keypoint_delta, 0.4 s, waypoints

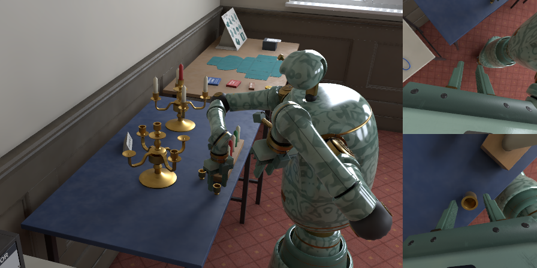R 95 946 1440, 0 100 -1, 84 0 55, 54. L 185 602 992, -17 90 40, 92 -1 40, 26. Base. Camera 985, 2 45 89, 100 -3 0

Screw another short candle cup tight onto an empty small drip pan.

R501509500499501501499501501 L500500500 B500500500
